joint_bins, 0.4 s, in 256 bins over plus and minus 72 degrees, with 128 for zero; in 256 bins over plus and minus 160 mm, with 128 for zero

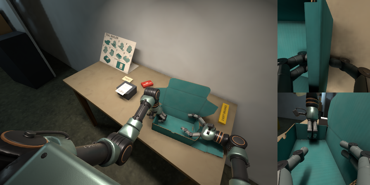R joints 21 6 62 86 -78 -17, 572 -68 73, 24 95 -20, 96 -20 19, 75, tips 0 -45 146, 12 45 147, -12 49 146. L joints 27 -10 73 6 -98 -85, 553 104 8, 1 -25 -97, 0 97 -25, 20, tips 0 19 127, 12 -18 128, -12 -18 129. Torso joints 779. Base. Camera 120 35 693, 63 30 -71, 43 -90 0

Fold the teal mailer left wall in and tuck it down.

128 128 128 128 128 128 153 128 127 128 128 128 128 128 128 128 128 136 128 150 129 127 2 128 127 128 128 130 128 128 130 128 128 128 128 128
